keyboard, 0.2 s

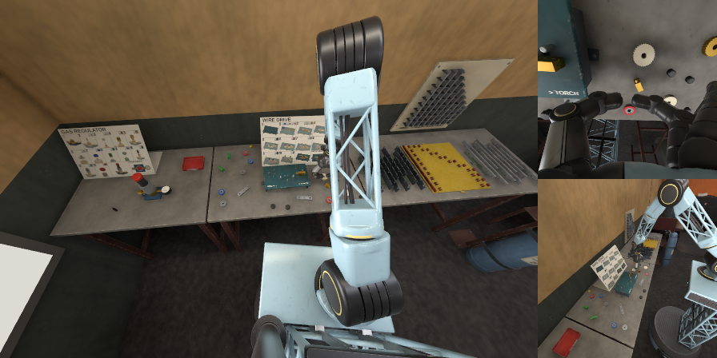R 311 834 584, 5 99 -9, 99 -4 13, 13, tips 0 -19 158, 30 124 157, 0 17 161, -30 124 157. Base. Camera 1771, 0 83 56, 100 0 0

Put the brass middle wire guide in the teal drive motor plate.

> d21 f10 s5 k2 q14 j1
